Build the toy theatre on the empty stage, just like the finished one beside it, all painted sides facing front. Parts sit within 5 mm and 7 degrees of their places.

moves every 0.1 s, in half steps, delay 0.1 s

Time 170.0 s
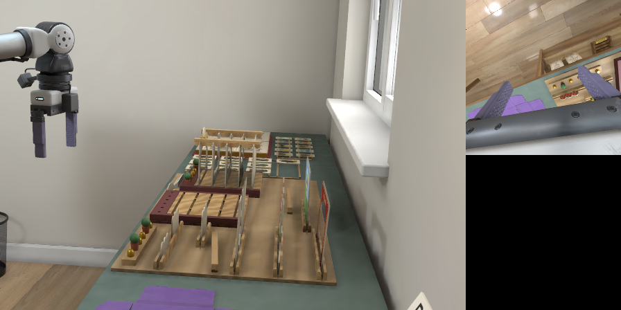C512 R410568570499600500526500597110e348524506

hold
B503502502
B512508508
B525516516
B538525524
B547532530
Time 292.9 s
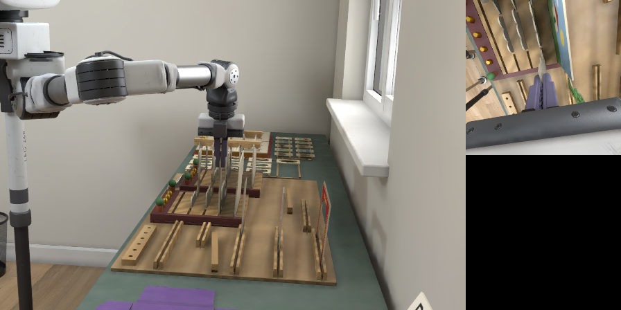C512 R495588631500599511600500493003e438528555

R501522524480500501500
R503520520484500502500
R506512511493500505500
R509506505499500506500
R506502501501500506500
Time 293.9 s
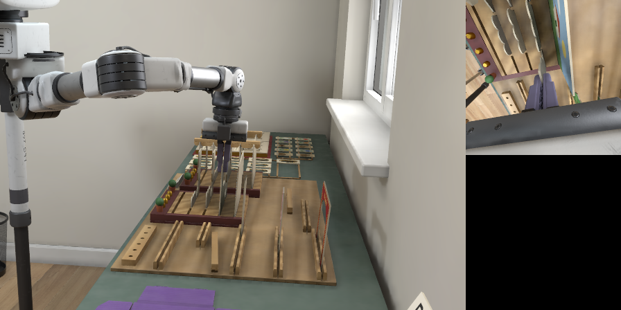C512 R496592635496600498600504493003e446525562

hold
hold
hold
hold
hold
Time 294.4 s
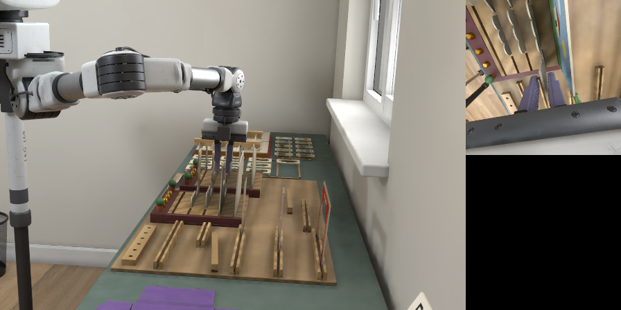C512 R496592635496600499600504493021e446526562

hold
hold
R500478500500500500505
R502458498
R510444482
R517452463
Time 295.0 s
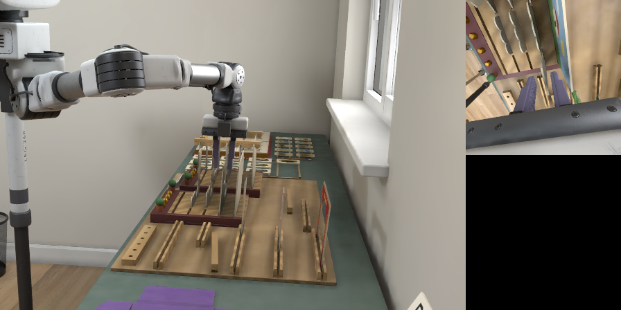C512 R497587635496600499600504493026e445523562

R531472435500500498500
R542494413499500496500
R547506403
R546508407499500496500
R536506424
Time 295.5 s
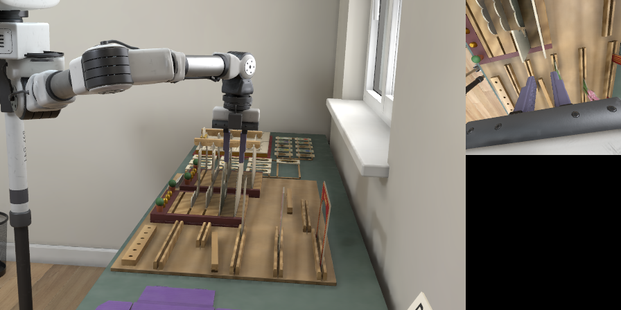C512 R506583616498600499600502493026e439524556

R525506446
R512504472
hold
hold
hold
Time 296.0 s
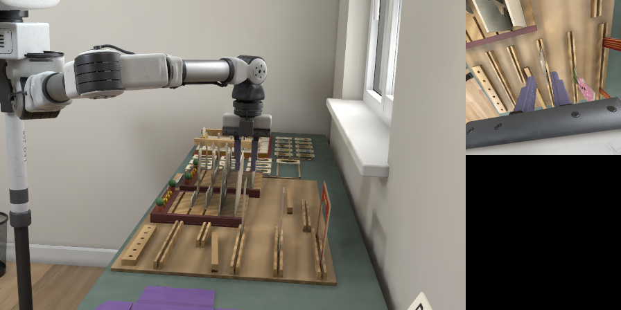C512 R510584607499600499600501493026e437525555

hold
R498520500
R494538503502500500500
R494550503
R498546500
R500530500
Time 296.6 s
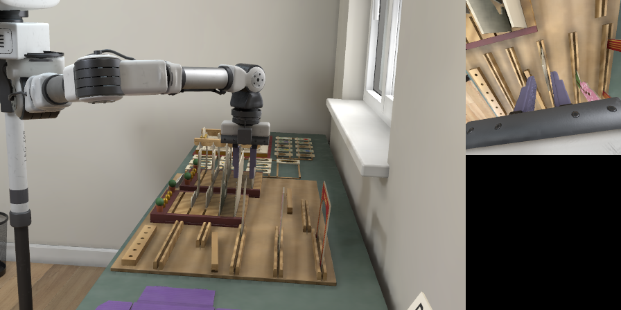C512 R509591607499600500600501493026e437529553

hold
hold
hold
R500500500500500500475
hold
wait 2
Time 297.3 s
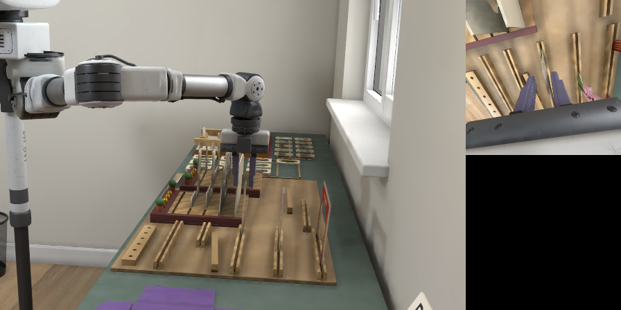C512 R509593607499600500600501493015e437529553

hold
hold
hold
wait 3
R500480500
R498460500
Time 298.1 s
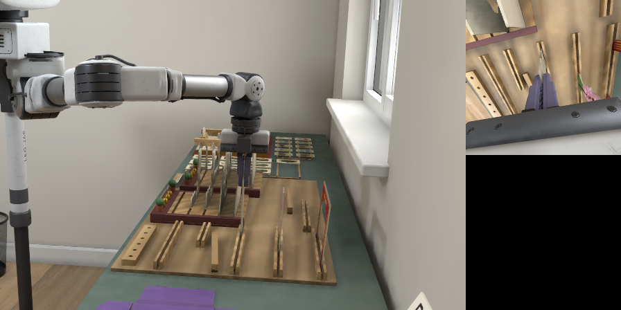C512 R509591607499600500600501493003e437529553

R490442503
R477440507
R450458517504500499500
R425480529508502499500
R412498547514500500500
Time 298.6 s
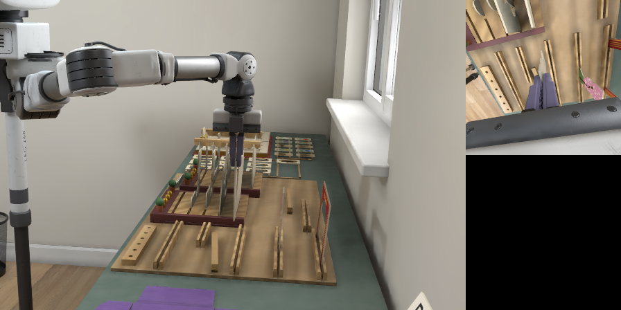C512 R500581610500600502600500493003e431523551

R414504563514500500500
R432506578514500500500
R455504585510500501500
R478504574508500501500
R489506554
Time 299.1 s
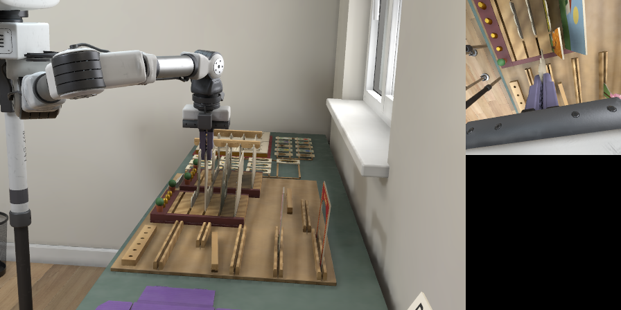C512 R485582629501599512600500492003e430524550

R498510529
R499514510
R500512500
hold
hold
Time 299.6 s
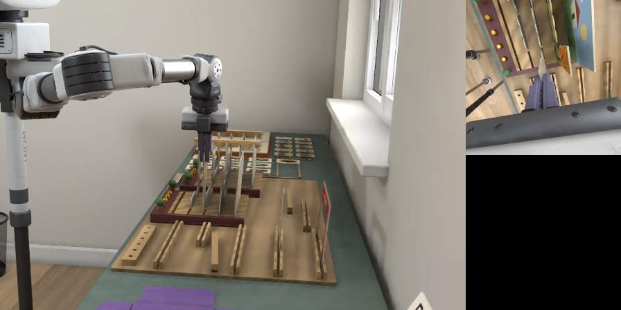C512 R485584632501599512600500492003e432525551

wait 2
R501504504
R501510508498500500500
R501516508
R500516502
R499512494
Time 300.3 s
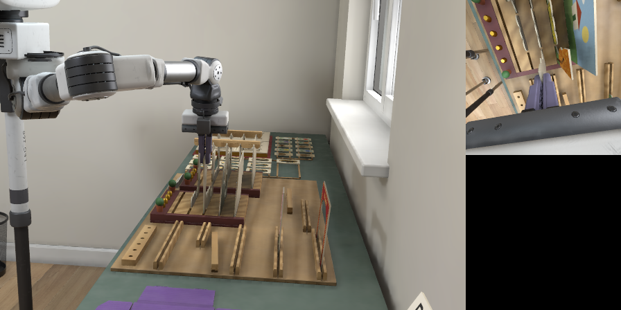C512 R485587633501599511600500493003e433526552

R499506490
R500510502492500501500
R502516518482500501500
R503522524478500501500
R503520520484500502500
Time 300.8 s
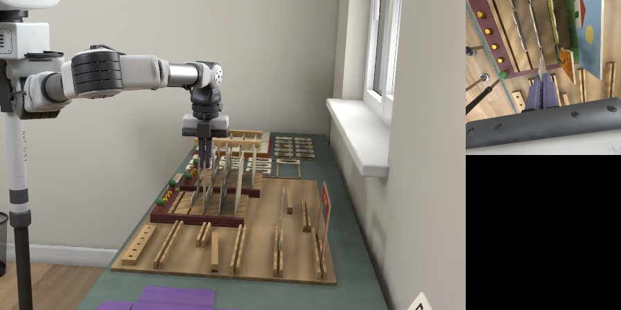C512 R485590635500600502600500493003e439523556

R504514512493500505500
R507506505499500506500
R506502501
hold
hold
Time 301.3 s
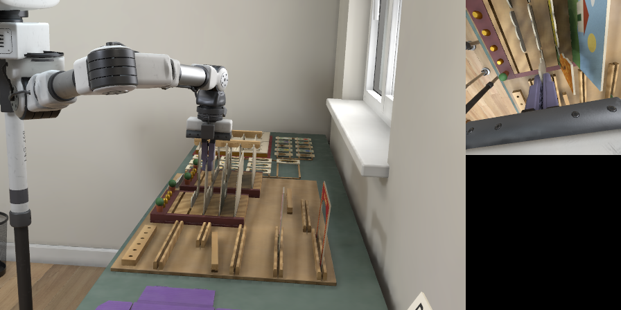C512 R487592636496600499600503492003e442523559

hold
R500502502502500500518
hold
hold
hold
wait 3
